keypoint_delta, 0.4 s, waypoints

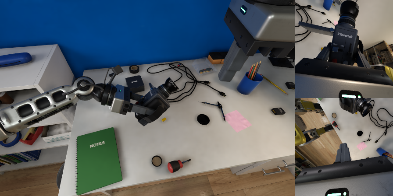R 150 174 205, -1 100 0, 9 0 100, 0. L 5 383 286, 93 37 -3, 13 -40 -91, 68. Base. Head 3 50. Camera 557, 0 77 64, 100 0 0

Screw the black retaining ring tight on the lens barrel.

R501500499499500501499500501 L503491497491532514481528490 B500500500
